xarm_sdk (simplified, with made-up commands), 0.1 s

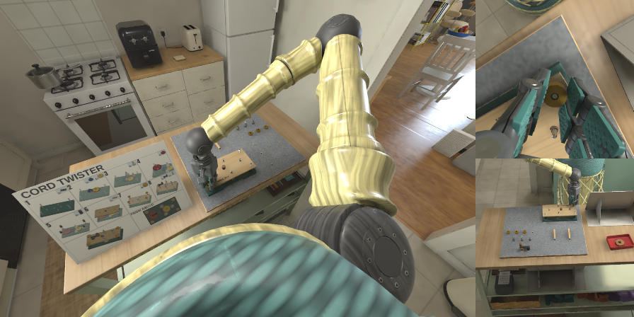R 492 -176 990, 0 0 -100, 80 60 0, 23. Base. Head -36 50. Camera 113 -46 1594, 52 -38 -76, -59 -81 0
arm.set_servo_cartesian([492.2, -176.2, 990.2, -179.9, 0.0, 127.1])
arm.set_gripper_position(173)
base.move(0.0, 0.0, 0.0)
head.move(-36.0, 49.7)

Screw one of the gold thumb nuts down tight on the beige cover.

arm.set_servo_cartesian([492.9, -175.9, 990.0, -179.9, -0.1, 102.1])
arm.set_gripper_position(0)
